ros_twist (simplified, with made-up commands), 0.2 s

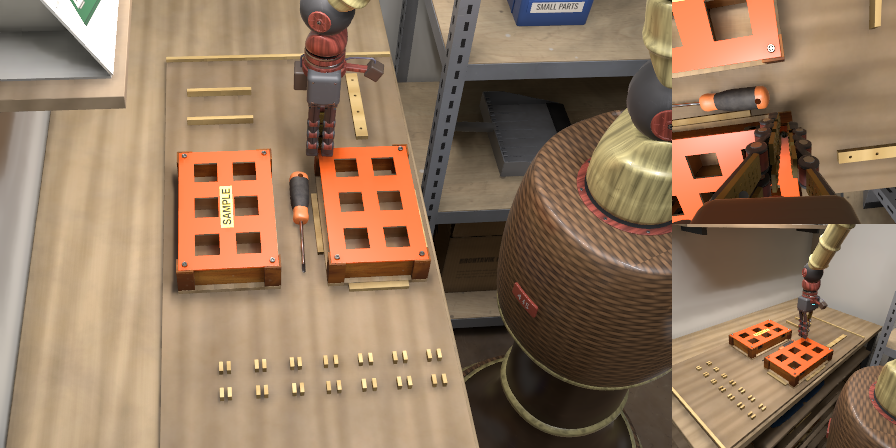R 391 -371 88, 0 0 -100, -48 -88 0, 8. Base. Camera 978 624 1208, -35 -55 -75, -87 48 5

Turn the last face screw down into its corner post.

twist: {linear: {x: -0.013, y: -0.009, z: 0.000}, angular: {x: 0.00, y: 0.01, z: -2.23}}
gripper: {position: 0.000}
cmd_vel: {linear: {x: 0.000, y: 0.000}, angular: {z: 0.00}}
